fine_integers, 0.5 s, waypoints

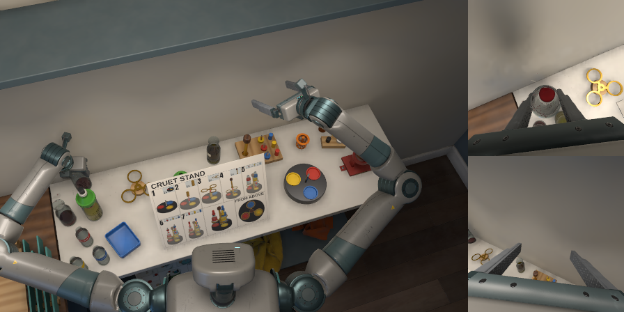R 674 -188 472, 69 44 -57, 53 -85 0, 128. L 585 507 129, 26 0 -97, -1 -100 0, 58. Base. Camera -225 43 1678, 49 -7 -87, -6 -100 4
67373,-18772,47219,-24761,-7151,-12910,12800,58515,50731,12948,31137,-107,4065,5830,0,0,0

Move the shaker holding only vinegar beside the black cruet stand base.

65954,-18757,47234,-24763,-7153,-12911,12800,58286,49827,13926,31148,-111,4084,4819,0,0,0
